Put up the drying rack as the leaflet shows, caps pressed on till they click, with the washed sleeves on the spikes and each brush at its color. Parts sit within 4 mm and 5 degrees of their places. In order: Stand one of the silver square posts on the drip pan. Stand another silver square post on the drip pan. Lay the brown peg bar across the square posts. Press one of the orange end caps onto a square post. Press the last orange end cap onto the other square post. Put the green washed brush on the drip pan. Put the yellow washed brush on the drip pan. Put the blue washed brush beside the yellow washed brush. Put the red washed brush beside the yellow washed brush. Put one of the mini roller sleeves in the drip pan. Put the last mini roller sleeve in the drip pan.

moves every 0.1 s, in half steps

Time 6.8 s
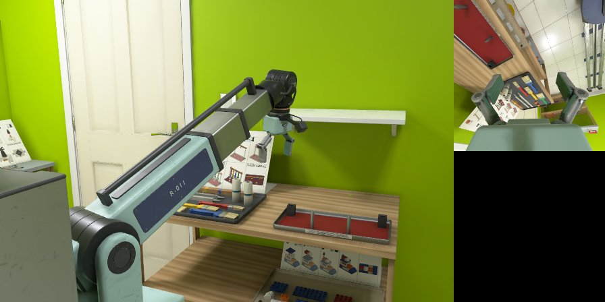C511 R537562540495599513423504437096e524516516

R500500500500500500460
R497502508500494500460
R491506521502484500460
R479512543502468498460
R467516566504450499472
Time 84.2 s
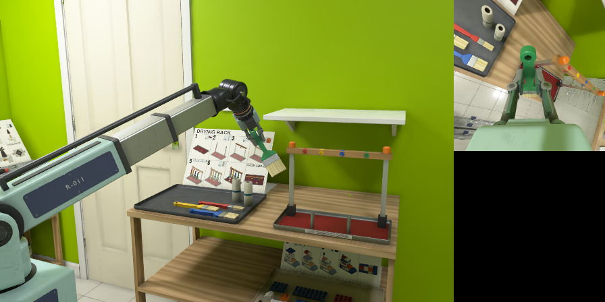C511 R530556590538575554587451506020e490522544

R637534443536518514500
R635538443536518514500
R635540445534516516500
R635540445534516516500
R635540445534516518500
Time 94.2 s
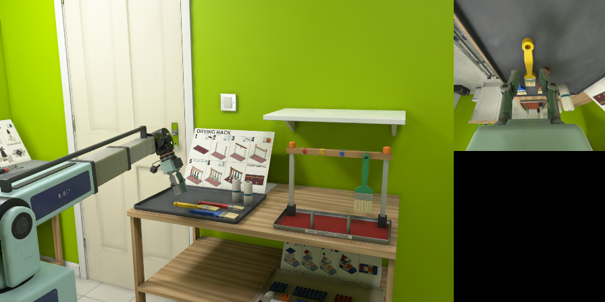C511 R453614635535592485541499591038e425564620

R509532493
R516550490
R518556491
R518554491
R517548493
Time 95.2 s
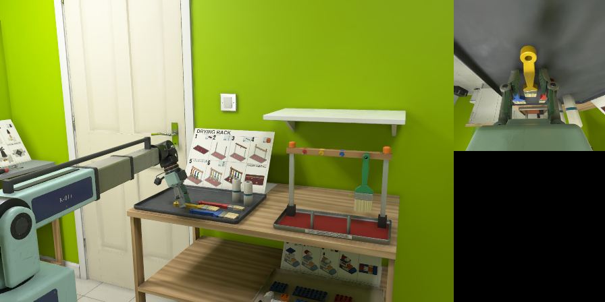C511 R457627633536592485540500592038e429574617

hold
hold
hold
hold
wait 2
R500480500502502500500
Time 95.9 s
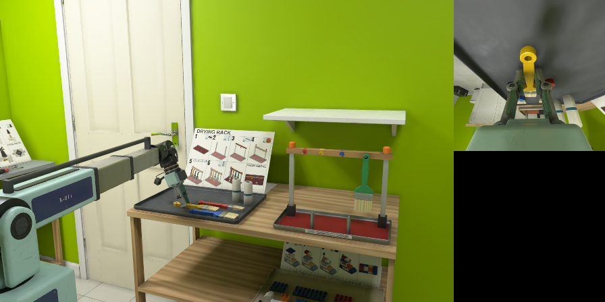C511 R457627633536592485540500592020e429574617

R502458500504504499500
R509424495511508498500
R520398491517512497500
R540384480527518496500
R559384471533524497500
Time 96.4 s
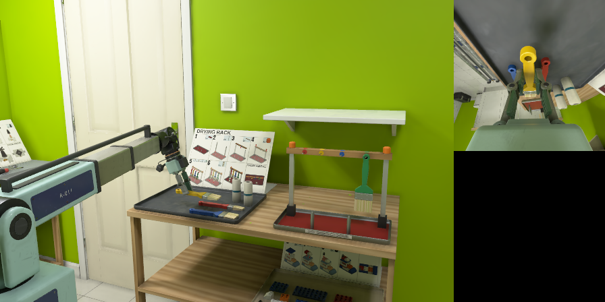C511 R460611631536593492547490588020e431562614

R577396462539526496500
R588408458541528497500
R593416454543530499500
R595420453544530501500
R597422451544530501500
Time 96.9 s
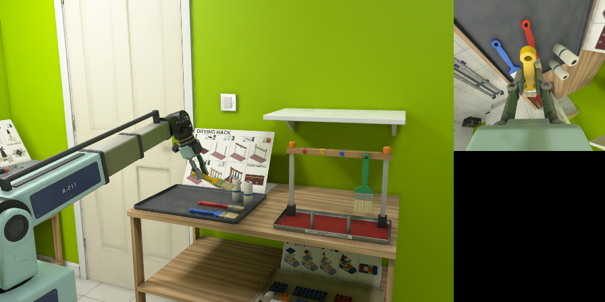C511 R477593623537592511562467571020e444546596

R597424451544530501500
R597424451544530503500
R597422453544528505500
R599422453543528507500
R599424451543528507500
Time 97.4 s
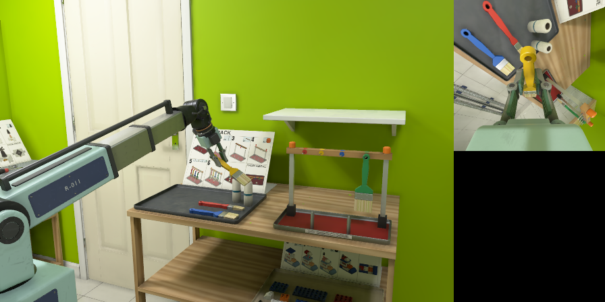C511 R496578613538588530575452545020e459536578

R599430451543528509500
R599438449543526511500
R601448450545526511500
R604460448544526513500
R606474446544524515500
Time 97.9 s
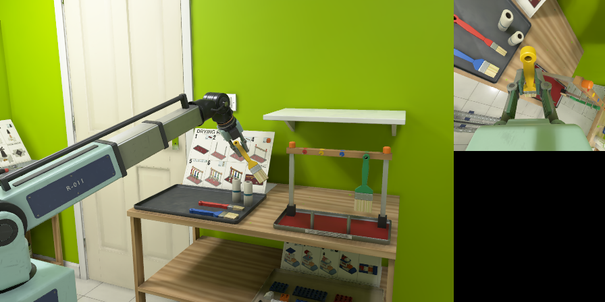C511 R516567604538579548585449516020e476530561

R608486447544524515500
R610498445544524517500
R611510443544522517500
R613520441543522519500
R613526441543520521500
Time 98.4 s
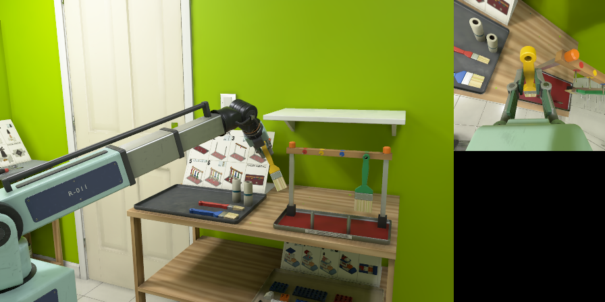C511 R537568593538567564591459489020e494535543

R615530442543520521500
R615530442543518523500
R615532442543518523500
R615532442543516523500
R613532441542516525500
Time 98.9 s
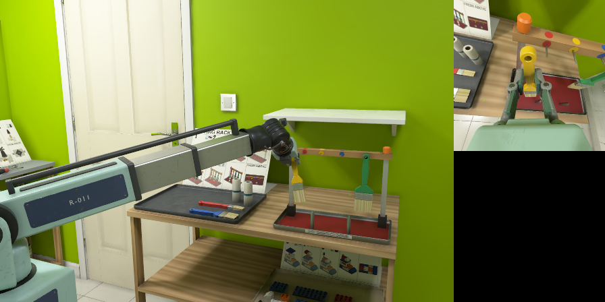C511 R559574582537552577593480469020e514547528

R608530445541514525500
R595526453535512522500
R577522466528508517500
R555516489518506511500
R537510508
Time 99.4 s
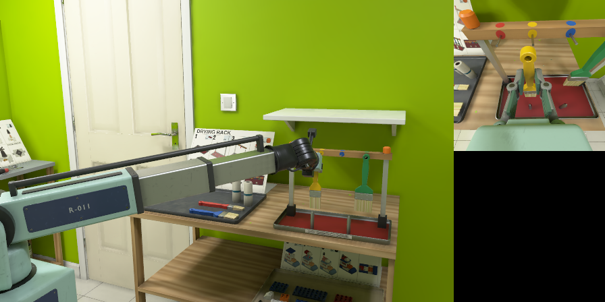C511 R575579575536540584592499461020e531558517

R520506515506502503500
R510502512
hold
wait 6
R502498500
R502496502500498498500
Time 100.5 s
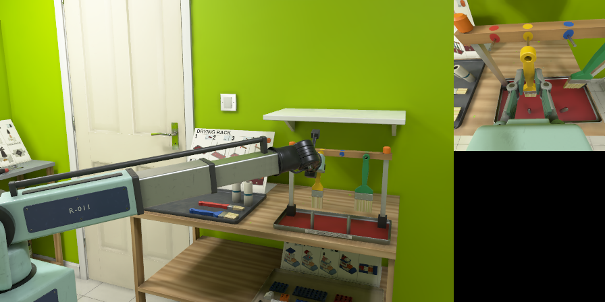C511 R577579577536539585592500461020e534559518

R505496509
R506498515
R507500519500500500500
R509500522
R510500524
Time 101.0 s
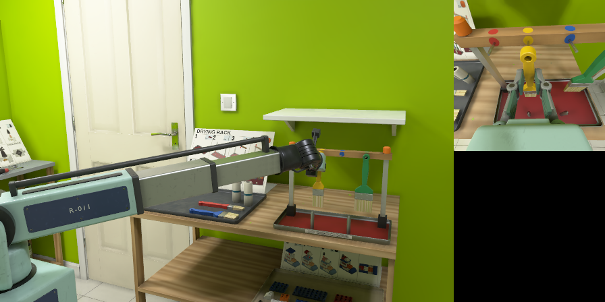C511 R578579579536539585592500461020e535559520

R510502526
R510502526
R510502524
R509500520
R507500517
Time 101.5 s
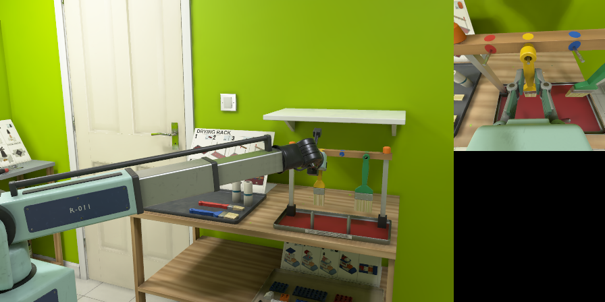C511 R580579584536539585592500461020e537559525

R504502511
R503506507
hold
hold
hold
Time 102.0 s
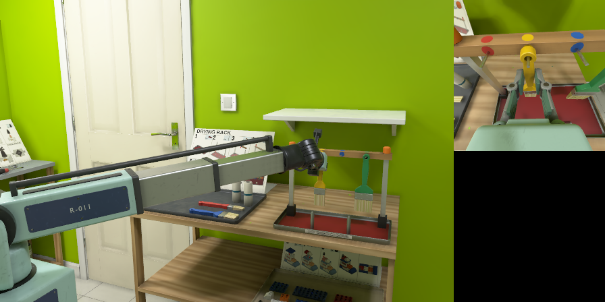C511 R581580585536539585592500461020e538560526

hold
R500500500500500500518
hold
hold
hold
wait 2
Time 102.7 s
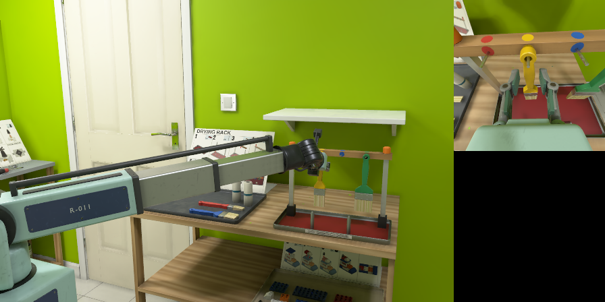C511 R581580585536539585592500461038e538560526

hold
hold
R493492483
R485486469498500500500
R470484461494498497500
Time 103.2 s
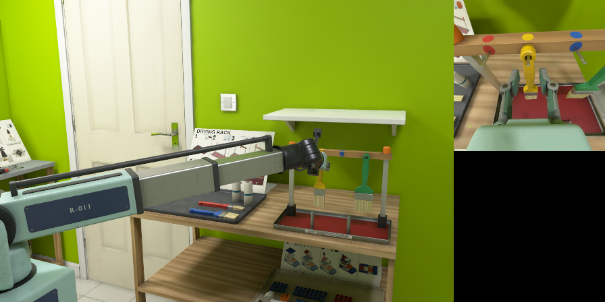C511 R580579584536539585592500461038e537559525

R453488466487496492500
R429504488474492484500
R407518511461490475500
R390530531450484470500
R378536539443480466500
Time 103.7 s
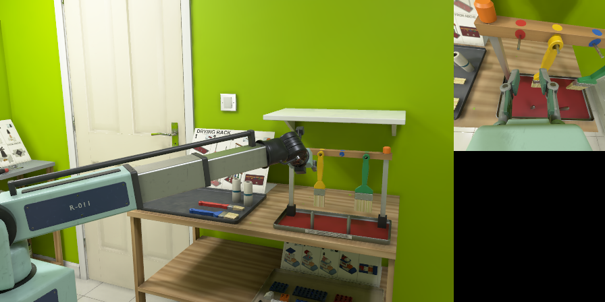C511 R566580582537549579593483467038e523555526

R372538542439478466500
R367538543436474467500
R365538543436472469500
R365538543436470471500
R365538543437468474500
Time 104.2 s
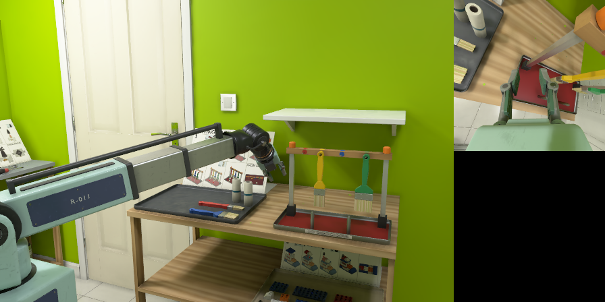C511 R541588590538571560589455497038e500551541

R365538543437466476500
R365540543437464477500
R365540543436464479500
R365540543436462483500
R365538543437462488500
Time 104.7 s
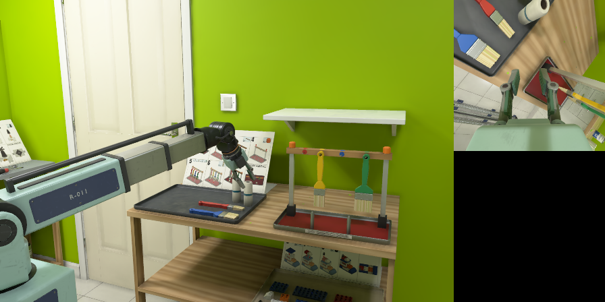C511 R515595599538585535578450538038e476551561

R367538543437460490500
R365536543436458494500
R365536543436458496500
R365536543438458498500
R370536541439458500500
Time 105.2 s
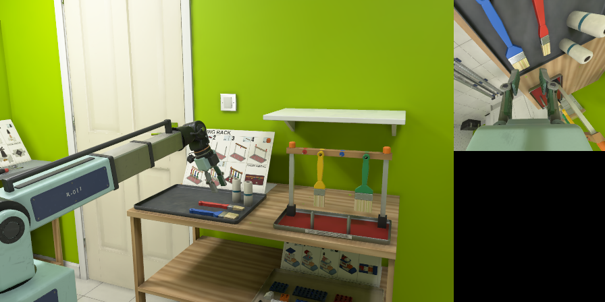C511 R489603607537593507559470575038e455553582

R378536541442460505500
R401542532450466506500
R429548523463474506500
R462550510477484504500
R488548502488492502500
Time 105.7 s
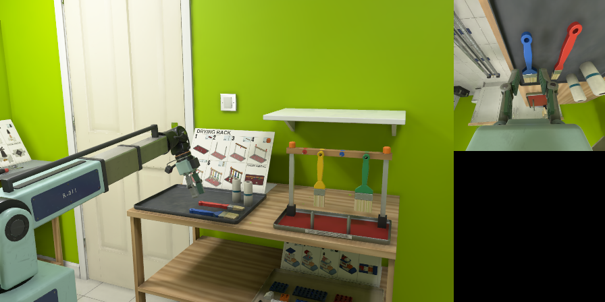C511 R471611613535593486542498591038e441560598

R500534498
hold
hold
hold
hold
hold
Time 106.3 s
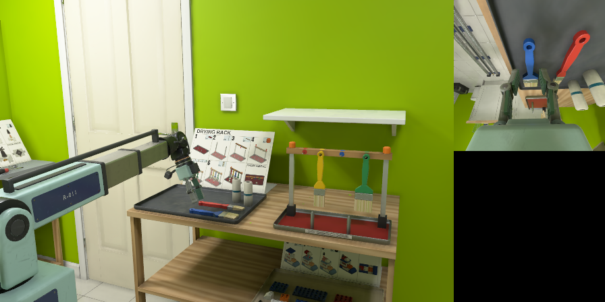C511 R471615613535592485540500591038e441564599

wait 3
R504514499
R509530497
R515548494
R519554493500500502500
R519552493
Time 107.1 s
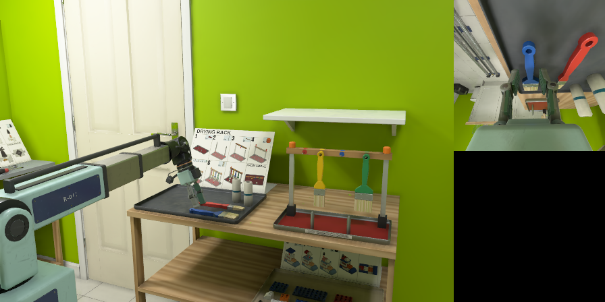C511 R473621612535592484540500591038e442569599

R515546494
R511530496
hold
hold
R500502500502500500470
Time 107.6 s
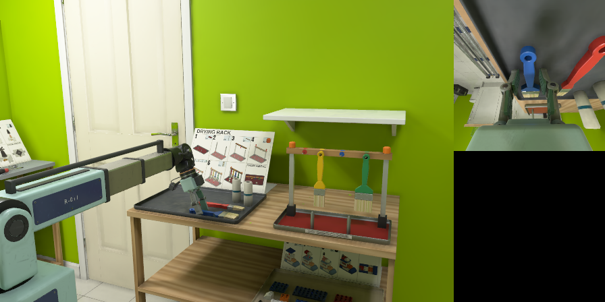C511 R475627612534593484540500591038e445574598

hold
hold
hold
hold
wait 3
R500480498
